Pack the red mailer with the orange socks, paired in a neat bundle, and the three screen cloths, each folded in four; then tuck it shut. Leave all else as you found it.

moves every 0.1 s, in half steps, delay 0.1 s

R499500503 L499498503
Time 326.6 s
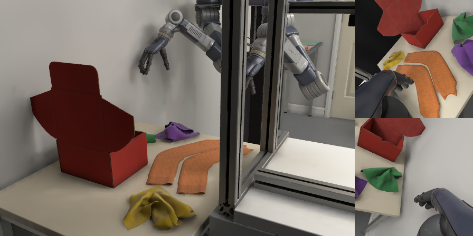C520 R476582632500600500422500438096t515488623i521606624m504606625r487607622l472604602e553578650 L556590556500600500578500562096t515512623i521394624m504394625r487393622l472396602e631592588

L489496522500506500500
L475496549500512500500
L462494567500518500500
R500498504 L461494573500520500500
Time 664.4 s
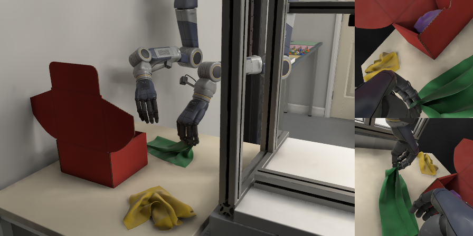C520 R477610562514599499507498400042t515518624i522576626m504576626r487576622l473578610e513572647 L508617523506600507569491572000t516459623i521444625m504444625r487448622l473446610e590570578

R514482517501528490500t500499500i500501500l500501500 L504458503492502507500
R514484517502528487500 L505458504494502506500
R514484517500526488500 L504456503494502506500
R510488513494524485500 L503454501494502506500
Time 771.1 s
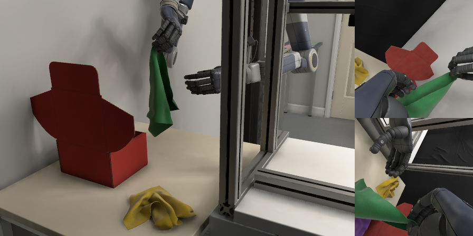C520 R484544538439570463563514424001t515542622i521556624m504559624r488555622l472557609e486564617 L513567537414514549550499587070t515496624i521411625m504410625r487410622l472409608e621569594

hold
hold
hold
L486490503t500498500i500502500r501502500l500502501
L469484506t501494500i500504500m500502500r501505500l500505501
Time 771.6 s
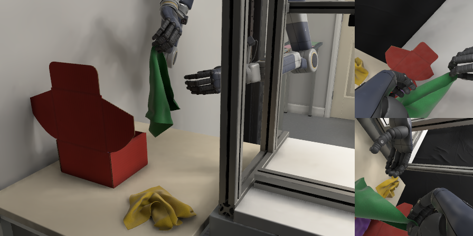C520 R484544538439570463563514424001t515542622i521556624m504559624r488555622l472557609e486564617 L513567537414514549550499587070t515496624i521411625m504410625r487410622l472409608e621569594

L463480507t500496500i500504500m500503500r500502500
L464480506t500495500i500506500m500505500r500504500l500505500
L464480506t500496500m500505500r500504500
L465482508t501500500i500501500m500501500
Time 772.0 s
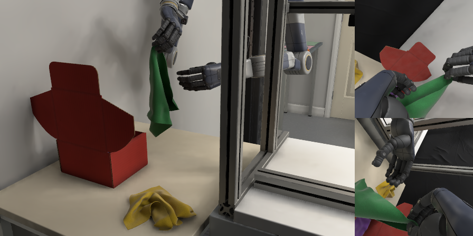C520 R484544538439570463563514424001t515542622i521556624m504559624r488555622l472557609e486564617 L506564538414514549550499587062t515491624i521415625m504413625r488414622l472414609e614570594

L473490509t500495500i500503500m500501500
L483496510t500499500i500501500m500502500
L486498512t500496500i500502500m500502500
L486498512t500501500i500499500m500502500
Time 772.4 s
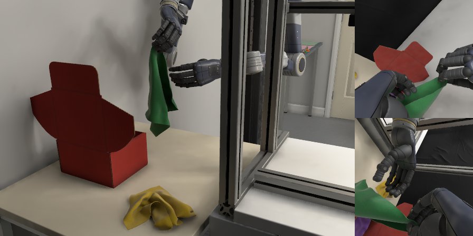C520 R484544538439570463563514424001t515542622i521556624m504559624r488555622l472557609e486564617 L500561539414514549550499587055t515487624i521419625m504416625r488417622l472416609e609571593

L485498511
L485500511
L486500512
L486500512
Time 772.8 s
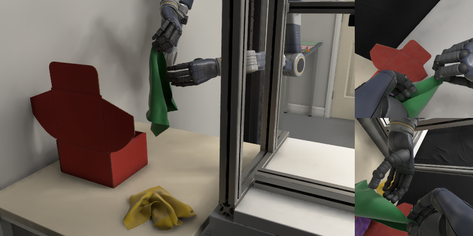C520 R484544538439570463563514424001t515542622i521556624m504559624r488555622l472557609e486564617 L496561541414514549550500587055t515488624i521418625m504418625r488418622l472416609e608571593

L485500511
L485500511
L485498511
L487498510
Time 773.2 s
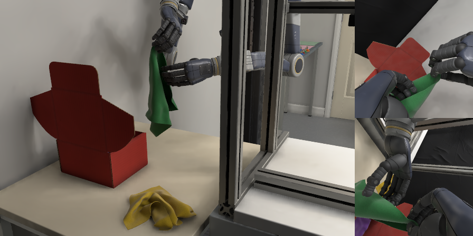C520 R484544538439570463563514424001t515542622i521556624m504559624r488555622l472557609e486564617 L493561543414514549550499587055t515488624i521418625m504418625r488418622l472416609e606572593

L493498508
hold
hold
L503500501
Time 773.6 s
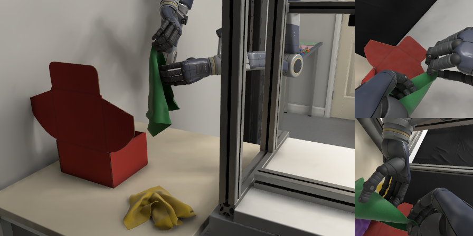C520 R484544538439570463563514424001t515542622i521556624m504559624r488555622l472557609e486564617 L491561545414514549550499587055t515488624i521418625m504418625r488418622l472416609e605572593

hold
hold
hold
hold
